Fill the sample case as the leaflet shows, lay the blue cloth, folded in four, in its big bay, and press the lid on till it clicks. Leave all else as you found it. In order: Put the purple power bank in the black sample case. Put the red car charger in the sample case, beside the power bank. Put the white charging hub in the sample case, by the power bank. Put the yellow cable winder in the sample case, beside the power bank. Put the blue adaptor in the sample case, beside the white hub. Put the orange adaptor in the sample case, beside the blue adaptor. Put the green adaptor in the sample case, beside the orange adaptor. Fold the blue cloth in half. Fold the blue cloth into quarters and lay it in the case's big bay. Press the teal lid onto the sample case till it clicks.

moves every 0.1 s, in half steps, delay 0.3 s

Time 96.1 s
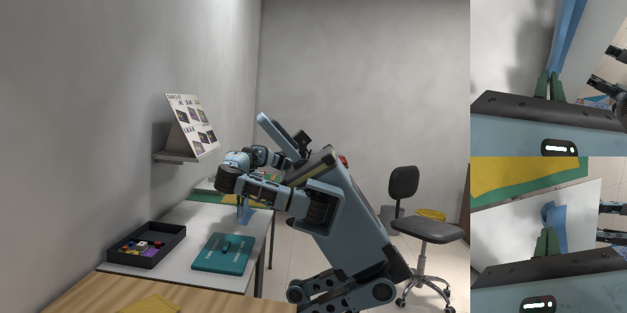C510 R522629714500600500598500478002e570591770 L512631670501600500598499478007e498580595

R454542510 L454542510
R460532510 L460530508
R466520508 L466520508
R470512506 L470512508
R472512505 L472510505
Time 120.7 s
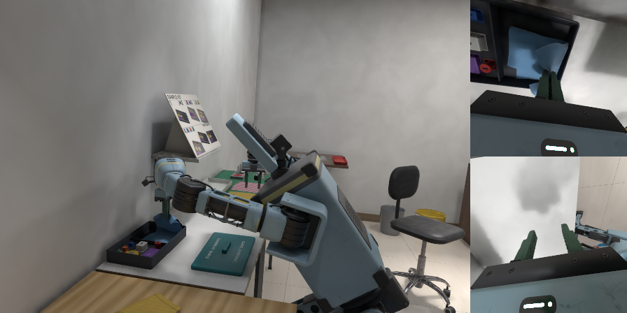C510 R529610688500600500600500491050e586590725 L436629607501600506526494596003e467580534

L490534466496500500500e495514476
L491532474496500502500
L493532478496500502500
L495532478496500500500
L495528480498500500523
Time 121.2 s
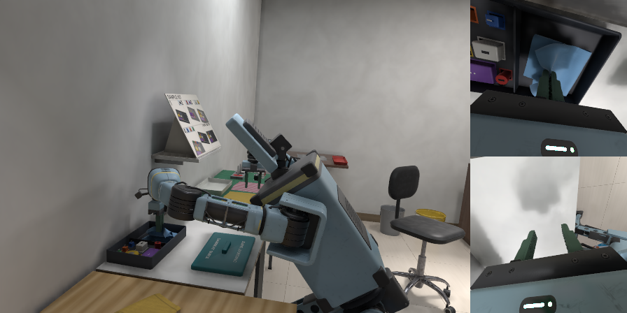C510 R529610688500600500600500491050e586590725 L433639597500600502525498597003e465584526

L495518488498500500500
hold
hold
hold
hold
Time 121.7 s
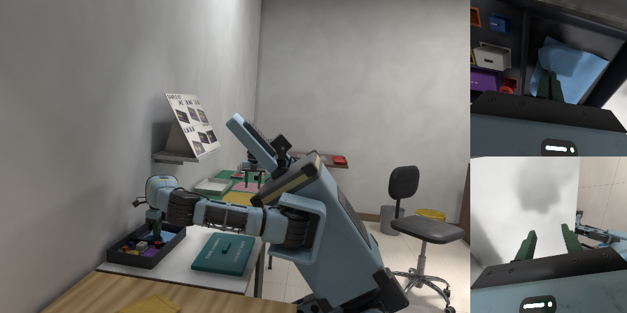C510 R529610688500600500600500491050e586590725 L432645593500600500525500597009e465587523

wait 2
L500496500
L500476500
L500452502
L502428508
L502416506500500500540
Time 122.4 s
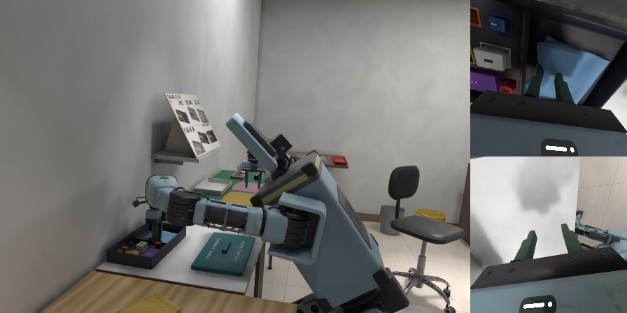C510 R529610688500600500600500491050e586590725 L432644593500600500525500597026e465586523

L493422476500500500540e507460486
L481442445500500500540e506468462
L481466439500500500540e504484454
L485486451500500500540e502494462
L493494474500500500540
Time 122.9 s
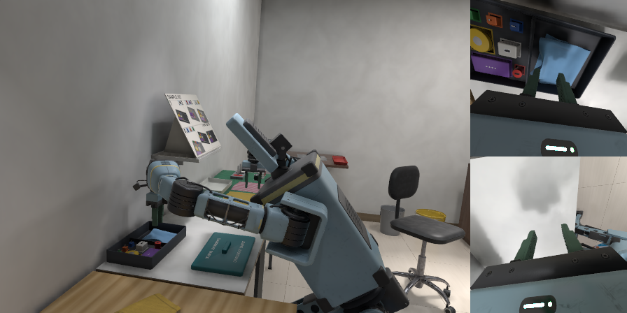C510 R529610688500600500600500491050e586590725 L431625590500600500525500597048e467577521

hold
L500500500
hold
L504502500
L526506499
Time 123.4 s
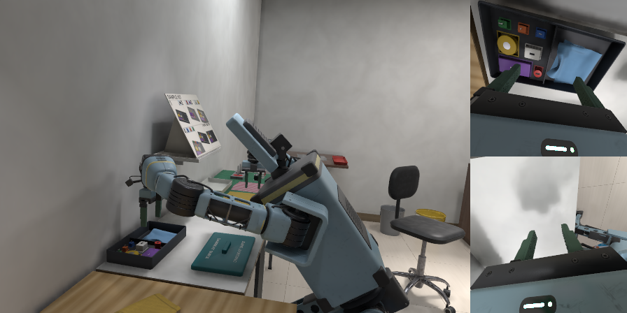C510 R529610688500600500600500491050e586590725 L428622582500600500525500597110e467576516

L554512497500498500500
L580516496
L598520495500498500500e506496460
L606520495500498500500
L608520494500496500500
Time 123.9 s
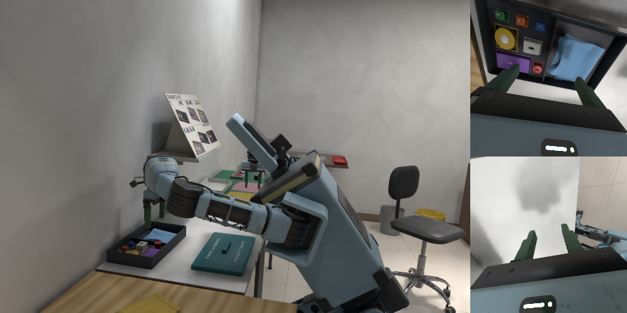C510 R529610688500600500600500491050e586590725 L436623581500600500524500597110e467577510

L606520495
L606522495500498498500
L606522497500498498500e502496498
L606522497e502490508
L606520495500498500500e501490512
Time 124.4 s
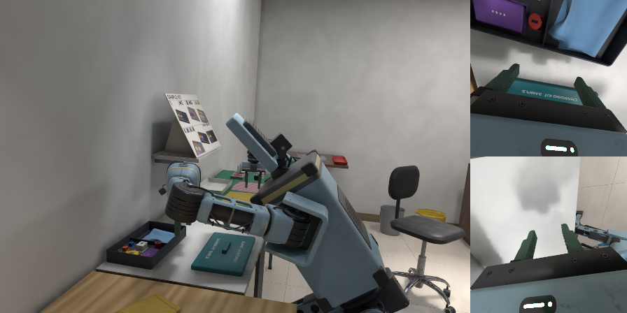C510 R529610688500600500600500491050e586590725 L465629580499600500522500598110e468577503

L602520495e499492522
L584516498500498498500
L560512497
L532506498
L510502499500500500500
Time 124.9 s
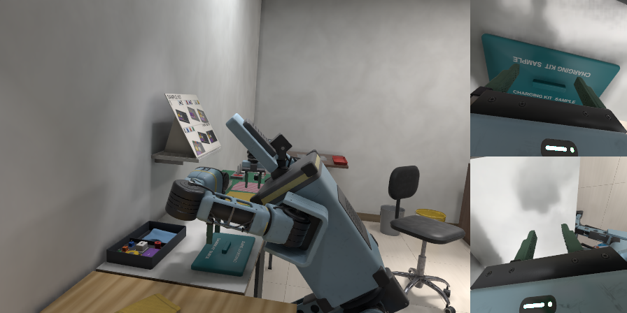C510 R529610688500600500600500491050e586590725 L493634579499600500520500598110e468574506

hold
hold
hold
L508516506
L514534509
L510540505
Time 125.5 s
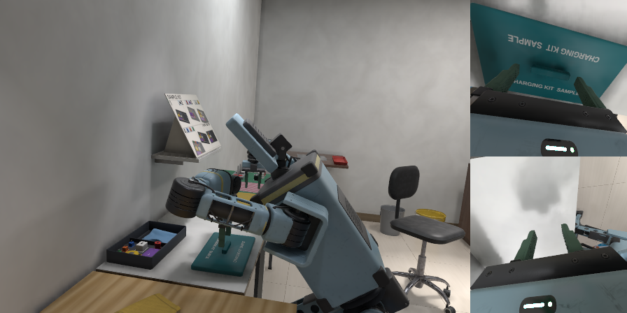C510 R529610688500600500600500491050e586590725 L499635578500600500520500598110e468574508

L504534502
L502520500
hold
hold
L500500500500500500460
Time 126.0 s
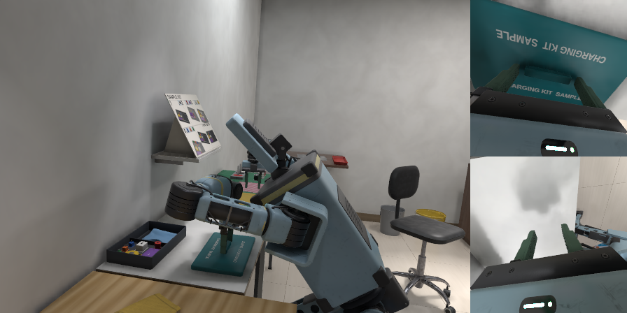C510 R529610688500600500600500491050e586590725 L501643580500600500520500598110e467578511

L500500500500500500460
L500500500500500500460
L500500500500500500460
L500500500500500500490
L500500500500500500490
L498496500500500500490
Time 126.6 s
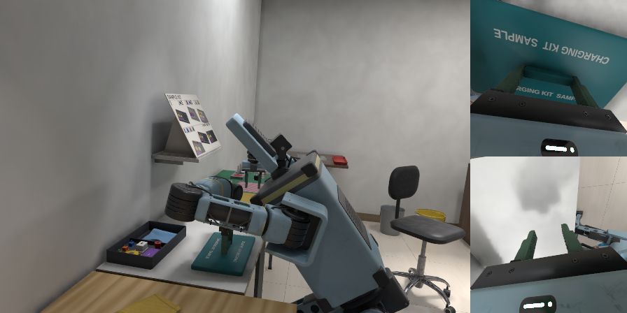C510 R529610688500600500600500491050e586590725 L501643580500600500520500598090e467578511

L498474500
L490450501
L460442500e511470473
L428446500
L408460499
L400474501500502500500
L396484503
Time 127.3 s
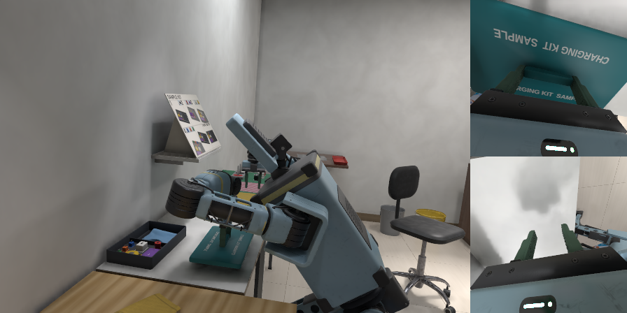C510 R529610688500600500600500491050e586590725 L495633580500600500520500598090e469573507

L394486505500502500500e500504494
L394490507500502500500e498500508
L394492509
L396498507500502502500
L394502507
